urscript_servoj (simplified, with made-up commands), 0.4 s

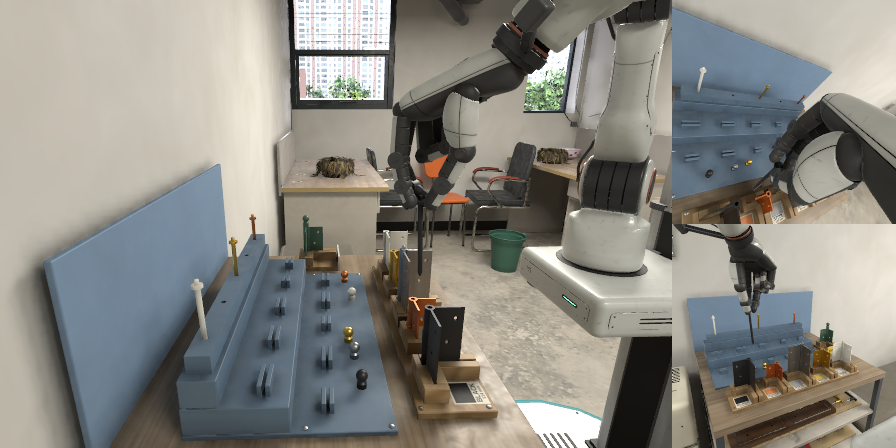R joints -46 8 96 -70 91 70, 537 276 241, 7 -4 -100, 76 -65 8, 1, tips 21 54 176, 34 80 178, 9 72 176, -15 61 80, -31 59 73. Torso joints 485. Base. Camera 675 802 359, -3 -96 -29, -100 4 0
servoj([-0.8016, 0.1338, 1.6830, -1.2195, 1.5914, 1.2270])
rq_move(254)
set_thumb([0.021, 0.054, 0.176])
set_index([0.034, 0.080, 0.178])
set_middle([0.009, 0.072, 0.176])
set_ring([-0.015, 0.061, 0.080])
set_little([-0.031, 0.059, 0.073])
set_torso([0.485])
set_base([0.000, 0.000, 0.0000])

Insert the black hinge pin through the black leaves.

servoj([-0.8434, 0.1764, 1.6628, -1.2274, 1.6785, 1.2842])
rq_move(255)
set_thumb([0.022, 0.065, 0.172])
set_index([0.032, 0.070, 0.175])
set_middle([0.009, 0.070, 0.175])
set_little([-0.030, 0.059, 0.073])
set_base([0.000, 0.000, 0.0003])
